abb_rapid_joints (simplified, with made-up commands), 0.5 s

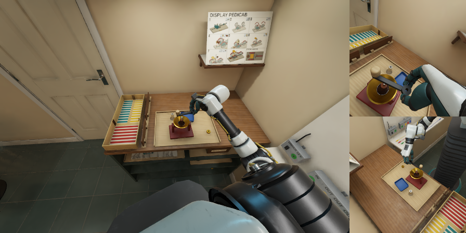R joints 9 40 118 37 -81 34, 474 -346 1044, 4 22 -97, 98 -20 0, 19, tips 16 29 124, 23 63 125, 6 64 124, -10 42 57, -22 42 51. Torso joints 450. Camera 63 -38 1551, 61 -27 -74, -41 -91 0
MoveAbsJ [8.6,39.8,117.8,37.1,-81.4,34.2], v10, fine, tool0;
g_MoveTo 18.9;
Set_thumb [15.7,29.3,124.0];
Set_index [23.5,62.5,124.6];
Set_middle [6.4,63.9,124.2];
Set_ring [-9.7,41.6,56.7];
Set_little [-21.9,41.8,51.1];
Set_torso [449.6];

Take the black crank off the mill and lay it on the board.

MoveAbsJ [-3.1,67.2,104.7,73.4,-54.3,11.5], v300, fine, tool0;
g_MoveTo 4.2;
Set_thumb [16.4,48.5,118.0];
Set_index [22.1,55.5,122.1];
Set_middle [6.2,55.0,120.8];
Set_ring [-10.7,42.6,55.7];
Set_little [-21.5,41.7,51.2];
